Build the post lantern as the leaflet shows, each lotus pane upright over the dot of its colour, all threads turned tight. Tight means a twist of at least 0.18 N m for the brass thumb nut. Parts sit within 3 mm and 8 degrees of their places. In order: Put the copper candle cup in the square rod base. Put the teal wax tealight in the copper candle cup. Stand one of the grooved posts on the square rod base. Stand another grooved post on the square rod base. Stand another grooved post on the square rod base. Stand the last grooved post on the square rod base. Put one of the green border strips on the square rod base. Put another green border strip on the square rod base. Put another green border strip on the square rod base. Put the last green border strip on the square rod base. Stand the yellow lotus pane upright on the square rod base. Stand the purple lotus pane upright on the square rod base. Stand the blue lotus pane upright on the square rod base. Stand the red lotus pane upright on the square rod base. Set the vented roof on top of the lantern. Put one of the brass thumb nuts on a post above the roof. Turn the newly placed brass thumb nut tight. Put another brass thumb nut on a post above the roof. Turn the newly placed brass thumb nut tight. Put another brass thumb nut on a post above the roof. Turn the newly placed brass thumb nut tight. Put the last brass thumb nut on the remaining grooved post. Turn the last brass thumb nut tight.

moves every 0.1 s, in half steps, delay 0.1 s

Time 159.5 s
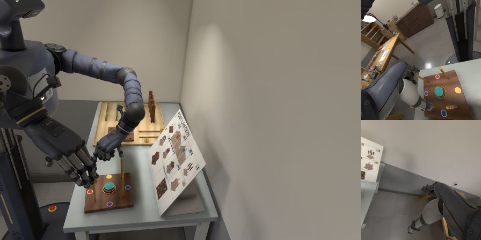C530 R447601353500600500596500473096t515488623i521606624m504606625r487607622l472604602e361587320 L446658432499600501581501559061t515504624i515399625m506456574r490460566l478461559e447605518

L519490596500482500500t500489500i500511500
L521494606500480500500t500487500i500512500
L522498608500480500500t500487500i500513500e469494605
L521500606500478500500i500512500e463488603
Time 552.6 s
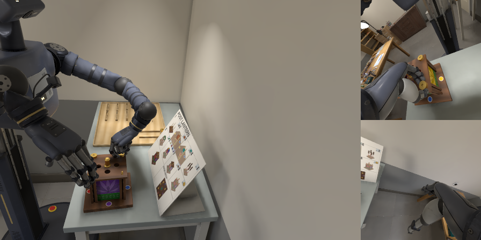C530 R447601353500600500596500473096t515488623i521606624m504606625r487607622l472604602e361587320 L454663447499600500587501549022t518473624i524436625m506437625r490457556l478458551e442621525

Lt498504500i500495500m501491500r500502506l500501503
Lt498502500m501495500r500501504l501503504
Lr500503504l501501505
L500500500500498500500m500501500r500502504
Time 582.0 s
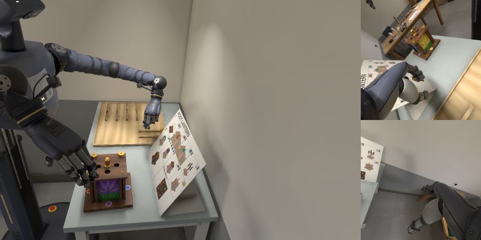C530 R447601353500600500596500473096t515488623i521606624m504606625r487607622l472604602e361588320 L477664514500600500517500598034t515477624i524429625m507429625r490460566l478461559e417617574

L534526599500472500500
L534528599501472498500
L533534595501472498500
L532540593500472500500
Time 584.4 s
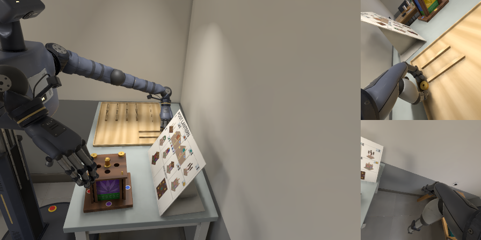C530 R447601353500600500596500473096t515488623i521606624m504606625r487607622l472604602e362588320 L493698559500600500486500599030t515476624i524430625m507430625r490460566l478461559e423625563

Lt501491498i499505499m499505499r500500497l501499498
Lt500498500i500501500m500501500r500499500l501500500
Lt500494499i500503500m500503500r500499498l500499499
Lt500491497i500505499m500505498r500500497l500500498
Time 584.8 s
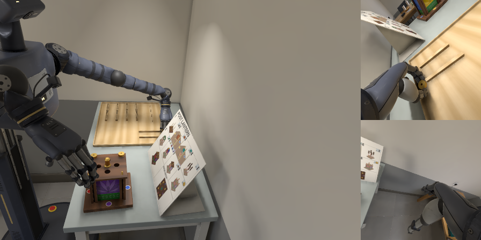C530 R447601353500600500596500473096t515488623i521606624m504606625r487607622l472604602e362588320 L493700559500600500487500599022t516470623i523433625m506433625r490460565l479461558e424625562

Lt501486496i499507498m500508497r500500497
Lr500500497l501499498
Lt500491498i499505499m500507498r500500497l501499498
Lt500493499i500503500m499505499l501499498
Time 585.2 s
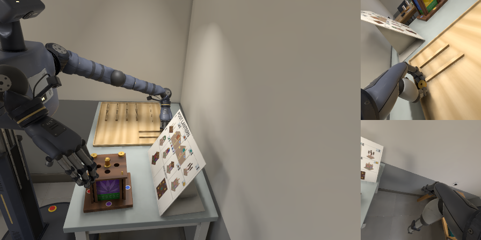C530 R447601353500600500596500473096t515488623i521606624m504606625r487607622l472604602e362588320 L493700559500600500486500599018t516468623i523436624m507434624r490460562l479461556e424625562

Lr500500497l500500498
L500494500t500492498l500500498
L502474499t500491497i499504499m500507498r500499497l500500498
L501452498500498500500e479480538
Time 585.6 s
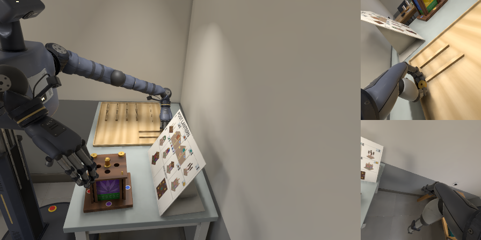C530 R447601353500600500596500473096t515488623i521606624m504606625r487607622l472604602e362588320 L493700559500600500486500599018t516468624i524436625m506434625r490460559l479460554e424625562

L496430485500492500500
L488418470500484500500r499499499l500499499
L483420451500478500500t500490497i500504499
L480426429498476501500t500488497i500505499m500507498r500499499
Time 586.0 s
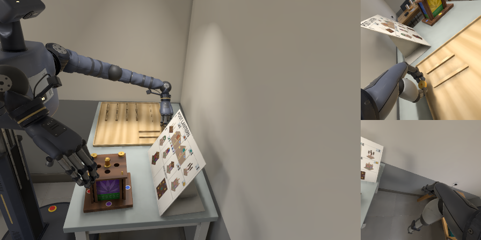C530 R447601353500600500596500473096t515488623i521606624m504606625r487607622l472604602e362588320 L493688557500600501482499598018t516468623i523436625m506435625r490459557l479460552e416621574

L475438411498474501500t500490498i500504499m500506498r500499499
L473450404498472501500
L472460400498470501500t500488496i499505498m500508497e475478523
L472466398498468501500t500486496e487482514
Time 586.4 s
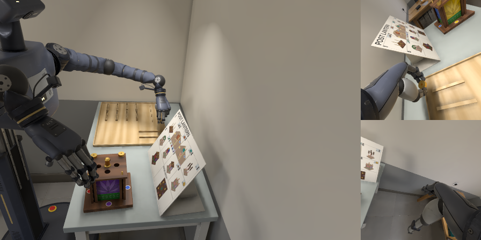C530 R447601353500600500596500473096t515488623i521606624m504606625r487607622l472604602e362588320 L488672539500600501462499592018t516468624i524437625m506435625r490458556l478459551e406617582

L471470396498468501500t501485495i499506499m500509497
L471474394498468501500
L473476395498468501500
L473478395498466501500i499506498
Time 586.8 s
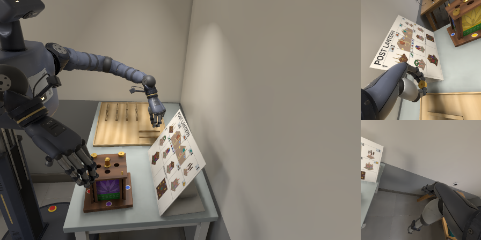C530 R447601353500600500596500473096t515488623i521606624m504606625r487607622l472604602e361588320 L481666516500600501441499581017t516468624i524437625m507435625r490457556l478459551e405614583

L475480395500466500500
L474480393500466500500
L474480393500466500500
L475480395500464500500
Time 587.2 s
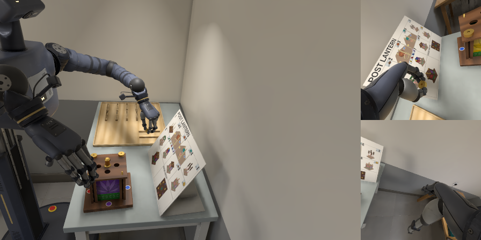C530 R447601353500600500596500473096t515488623i521606624m504606625r487607622l472604602e361588320 L476662493500600500423500564017t516468624i524437625m507435626r490457556l478459551e414619576

L477482394500466500500
L476482393500466500500e567524398
L476482393500468500500
L479482394500468500500
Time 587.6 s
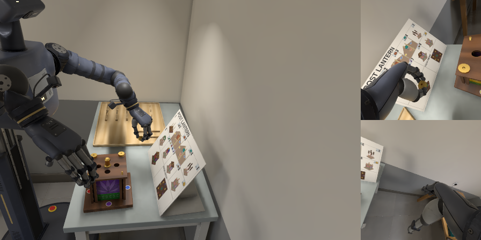C530 R447601353500600500596500473096t515488623i521606624m504606625r487607622l472604602e362588320 L470658470500600500409500542017t516468624i524437625m507435626r490457556l478459551e427626557

L479484394500468500500
L476484393500470500500
L476486393500472500500e530490368
L478488392500474500500e530460377
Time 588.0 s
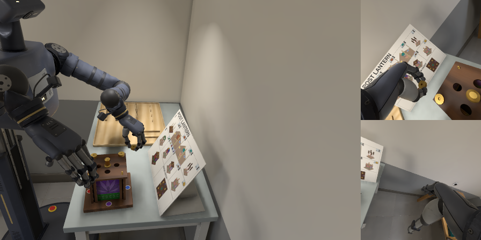C530 R447601353500600500596500473096t515488623i521606624m504606625r487607622l472604602e362588320 L466654447499600500402499519017t516468624i524437625m507435626r490457556l478459551e437629529

L481494402500476500500e526444392
L483502418500480500500e515446407
L489510443499486498500e506464434
L493514467499492498500e502478460
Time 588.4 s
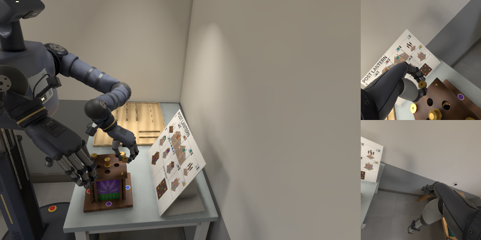C530 R447601353500600500596500473096t515488623i521606624m504606625r487607622l472604602e362588320 L462653427499600500400499503017t516468624i524437625m507435626r490457556l478459551e442619505

L496512486500496500500t501487496i499505498m499509496r500499500
Lt501491497i499503499m499507497
hold
Lt500491497
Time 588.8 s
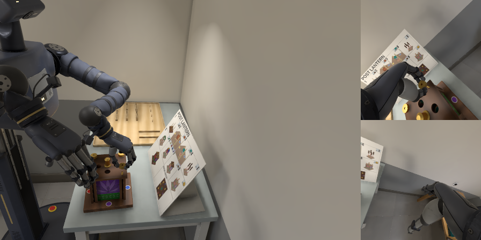C530 R447601353500600500596500473096t515488623i521606624m504606625r487607622l472604602e362588320 L461655421500600500400500497017t516468624i524437625m506435625r490457556l478459551e443617500

hold
hold
L500514500e502492501
L498528499e505488503
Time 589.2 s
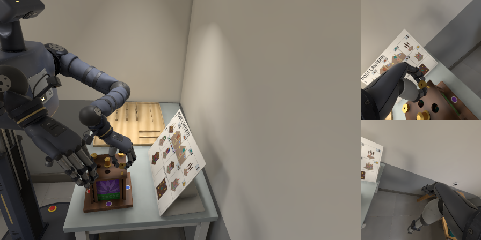C530 R447601353500600500596500473096t515488623i521606624m504606625r487607622l472604602e362588320 L461656421500600500400500497018t516468624i523437625m506435625r490457556l478459551e442617500

L498528499498500501500e502494501
L500518500t499490497
L500514500
L500514500
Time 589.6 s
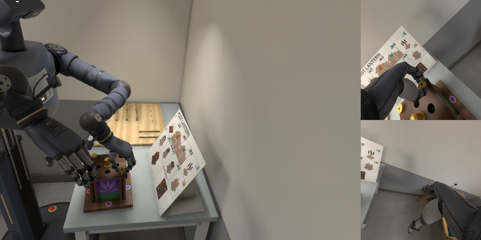C530 R447601353500600500596500473096t515488623i521606624m504606625r487607622l472604602e362588320 L461661420500600500400500497018t516468624i523437625m506435625r490457556l478459551e443616501

L500508500
hold
Lt500489497i499504499
Lt500487496i499505499m500508497
Lt500485496m500509497
hold
L499502502500506500500t500485495
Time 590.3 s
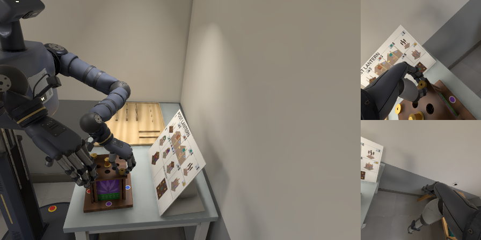C530 R447601353500600500596500473096t515488623i521606624m504606625r487607622l472604602e361588320 L461662420500600499400500497017t516468624i523437625m506435625r490457556l478459551e443617501

L499502502500544500500i499506498
L501504502500584500500
L499504504500602500500e514474587
L499502504500606500500
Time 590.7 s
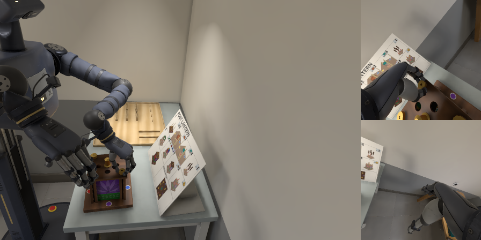C530 R447601353500600500596500473096t515488623i521606624m504606625r487607622l472604602e361588320 L461662420500600500404500528017t515468624i523437625m506436625r490457556l478459551e444615509

L501502504500600500500
L501504502501594502500e507462544
L501504504499586502500
L501502504498578501500
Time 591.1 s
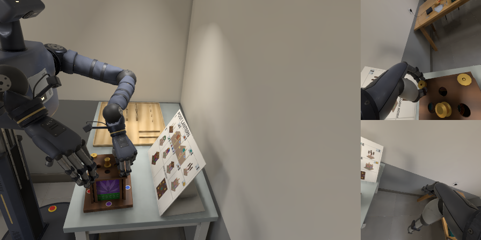C530 R447601353500600500596500473096t515488623i521606624m504606625r487607622l472604602e361588320 L460662421500600501441500581017t516468624i523437625m506436625r490457556l478459551e446608522

L502502501498574501500
L502502501498576501500
L502502501498578501500
L502502501500582500500e499514455
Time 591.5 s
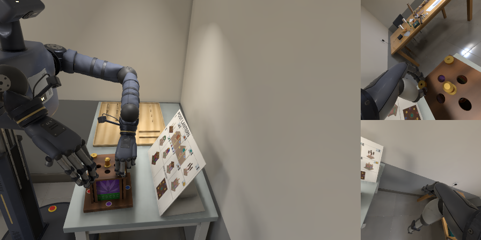C530 R447601353500600500596500473096t515488623i521606624m504606625r487607622l472604602e361588320 L461662421500600500502500600017t516468624i523437625m506436625r490457556l478459551e446606522

L502502501500590500500t498486496
L504502499500600500500
L504502499500606500500e489492385
L502502499500602500500t498489497i500504499m500506498
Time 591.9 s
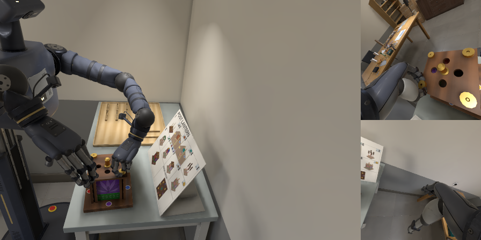C530 R447601353500600500596500473096t515488623i521606624m504606625r487607622l472604602e362588320 L461662421500600500564500577017t516468624i523437625m506436625r490457556l478459551e446609508

L501502498500570500500t500496499i500501500m500502499
L499502498500526500500t500501500i500499500m500499500
L500502500502468499500t500502500i500498500m500498500
L500502500502420499500t499503500i500496500m500496500e520512592
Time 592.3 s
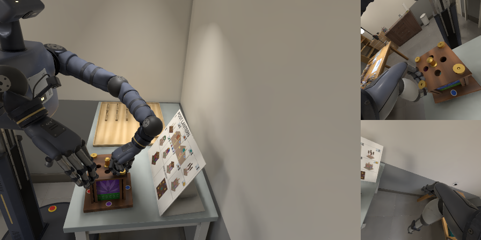C530 R447601353500600500596500473096t515488623i521606624m504606625r487607622l472604602e362588320 L461662421500600499593500537019t517469624i523436625m506435625r490457556l478459551e443607492

L500500500500398500500
L498496501498396501500i499498500e513496606
L496496499498406501500t500502500r500501501l500500501
L498496499498416501500t499502500i500499500r500502503l500500503
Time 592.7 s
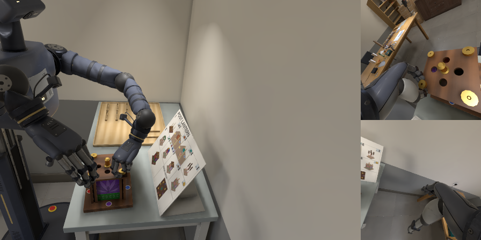C530 R447601353500600500596500473096t515488623i521606624m504606625r487607622l472604602e362588320 L462663421500600501557499582025t516472624i523432625m506432625r490457556l478459551e446608512

L498500499498420501500t499503500r500501503l500501503
L498500501500424500500r500502506l501502505e498498532
L498500501500426500500r500500504l500501503e490540519
L500500500500418500500r500501503l500500503e482574503
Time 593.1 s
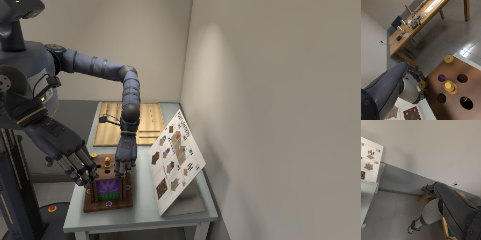C530 R447601353500600500596500473096t515488623i521606624m504606625r487607622l472604602e362588320 L461662421500600501491499600028t515475624i523431625m506431625r490459560l478460555e447605523

L502500499500408500500r500500502l500500502e481572484
L501498498500400500500r500500502
L499498498500394500500r500500502
L499500498502392499500t500496500i500504500m501504500r500500502l501501502
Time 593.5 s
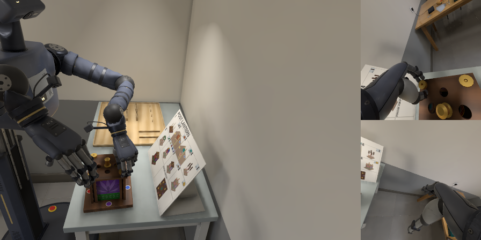C530 R447601353500600500596500473096t515488623i521606624m504606625r487607622l472604602e362588320 L461662421499600500432500573029t515475624i523431625m506431625r490459564l478460558e444618520

L500500500502394499500e493504411
L500500500504412499500i500504500m500504500e498482420
L501500502504446499500t500497500i500504500m500504500e501478446
L501500502502496499500i500501500m500501500
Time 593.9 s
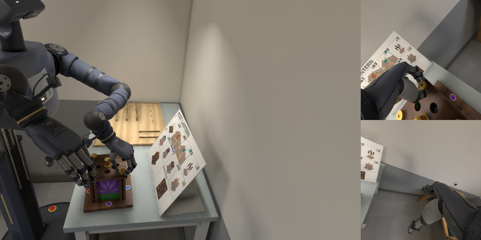C530 R447601353500600500596500473096t515488623i521606624m504606625r487607622l472604602e362588320 L461662420499600498401500514023t515472624i523435625m507434625r490459566l479461560e442620504

L501502502502554499500t501492498i500503499m500503498r500500498l500499498e514480546
L499502502502592499500t501486496i499505498m500505497r500500497l501500497
L499500504500604500500m499506497l501500497
L501498504500604500500t499487496i499505499m499506498r500500497l501500497e509472574
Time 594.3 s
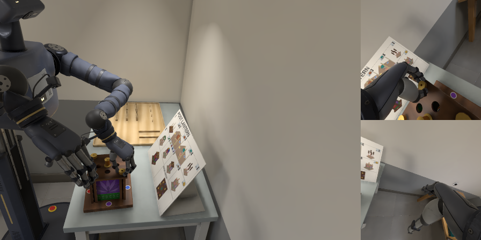C530 R447601353500600500596500473096t515488623i521606624m504606625r487607622l472604602e362588320 L461663420500600500407500536018t517470624i523438625m506436624r490459564l479461558e444616511

L502498501500596500500t498488496r500500497
L502500501498590501500t497487496i499507498m500508498l500500498e507466533
L502500501499584502500r500500497l500500498e509448520
L504498501498576501500e509450504
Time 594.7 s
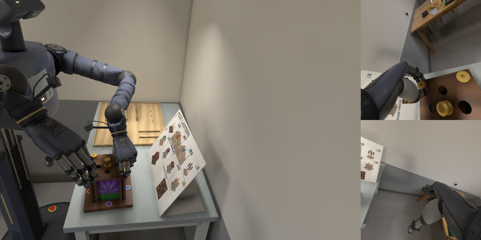C530 R447601353500600500596500473096t515488623i521606624m504606625r487607622l472604602e362588320 L461663421500600501447499585017t517469624i523438625m505436624r490460561l479461555e446609523

L504498501498572501500i500506498r500499497l500499498
L504498501498574501500
L504498499498576501500
L504500499500582500500r499499498l500499499
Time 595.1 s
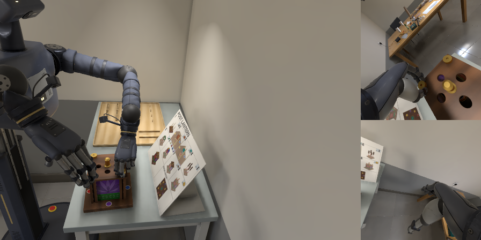C530 R447601353500600500596500473096t515488623i521606624m504606625r487607622l472604602e361588320 L461662421500600500508500600016t517469624i524439625m506437625r491459558l479460553e447605521

L504500499500594500500
L503498497500602500500t496486495r499499499l500499499
L503498497501606502500
L501498498499594502500t498492498i499503499m500505498e481480385
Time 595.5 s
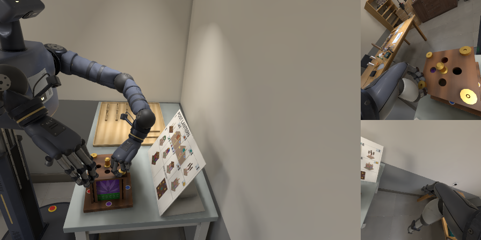C530 R447601353500600500596500473096t515488623i521606624m504606625r487607622l472604602e362588320 L461663421500600500561500579016t517469624i524439625m506436625r490458556l478459552e446610506

L499498496499558502500t500499500i500501500m500501500
L499498496500510500500t500501500i500499500m500499500
L499498498500452500500t499502500i500498500m500497500
L500500500500412500500t498503500i500496500m500496500e521512604
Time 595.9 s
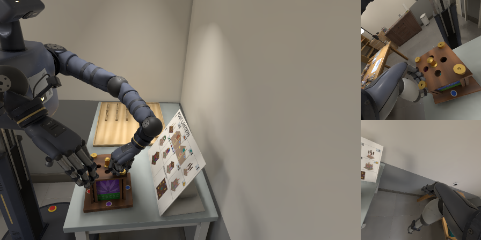C530 R447601353500600500596500473096t515488623i521606624m504606625r487607622l472604602e362588320 L461662421500600500592500539019t519471624i524438625m506436625r490458556l478459551e443607492

L501500502500396500500m500496500
L498498501500398500500i500498500
L498498499498408501500
L498498499498418501500t499501500i500498500r501502503l500501502e505470559
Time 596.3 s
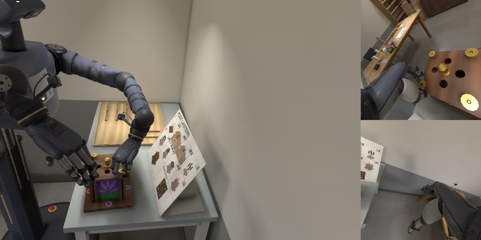C530 R447601354500600500596500473096t515488623i521606624m504606625r487607622l472604602e361588320 L461663421500600501553499585025t517473624i524434625m506432625r490458556l478459551e446609514

L498500501498422501500t499502500r500502506l501502505e502480541
L498500501499424502500t499502500r500500505l500501504e495514528
L498500501499424502500i500499500m500499500r500500503e487552514
L500500500500416500500t499501500r500500502l500500502e481576497
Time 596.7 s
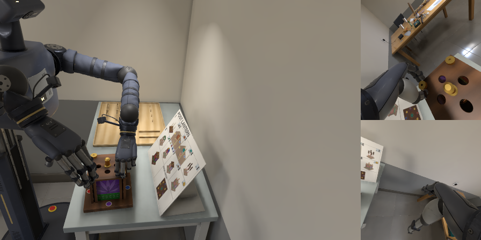C530 R447601353500600500596500473096t515488623i521606624m504606625r487607622l472604602e361588320 L461662421500600500487500599028t516475624i524432625m506431625r490460561l479460555e446607523

L502500499502404499500r500500502
L502500499502398499500r500500502
L501500498502396499500t500499500m500501500r500500503l501501503
L499500498502394499500t500496500i500504500m500505500
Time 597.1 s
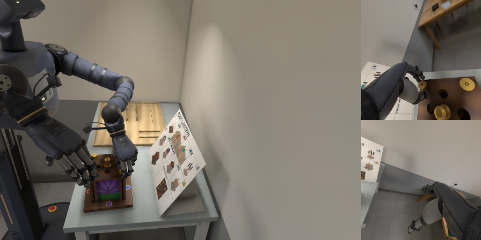C530 R447601353500600500596500473096t515488623i521606624m504606625r487607622l472604602e362588320 L461662421499600500427500569030t515476624i524431625m506430625r490459563l478460557e443619519

L500500500502394499500e493498409
L500500500502420499500t500496500m500505500e500476428
L501500502504456499500t500497500i499504500m500504500
L499500502504482499500t500499500i499500500m500501500
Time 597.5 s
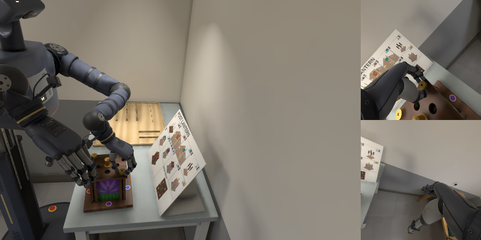C530 R447601353500600500596500473096t515488623i521606624m504606625r487607622l472604602e362588320 L461662420499600498400500505022t515472624i524435625m506435625r490460566l479461560e442620503

Lt501494499i499501500m500502499r500500499l500499498
Lt501490497i499503499m500504498r500500497l501500497
Li500504499l501500497
L500500500500502500500t501491497i500505498m500504498r500500497l501500497
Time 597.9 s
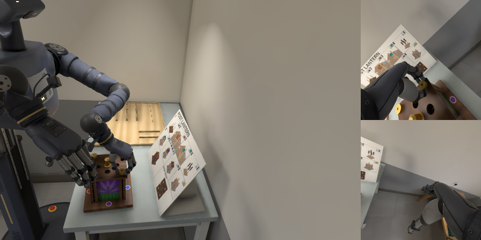C530 R447601353500600500596500473096t515488623i521606624m504606625r487607622l472604602e361588320 L461662421500600500400500497020t515470624i523435625m506436625r490460565l479461558e442619501

L502500501500532500500r500500497
L502500501500574500500t501489497i499506498m500506498l500500498e517480566
L501500502500598500500t500488497i499505499r500500497l500500498
L501498502498606501500t500486496i499506499l500500498
